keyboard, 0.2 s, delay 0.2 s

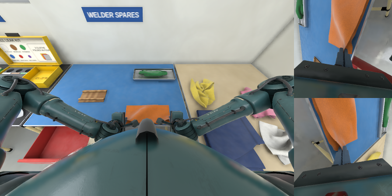R 135 504 253, -1 77 64, 1 -64 77, 2. L -121 497 242, 7 77 64, 0 64 -77, 2. Base. Head 0 52. Camera 1336, 0 78 62, 100 0 0

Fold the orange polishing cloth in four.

R> x2 L> x2
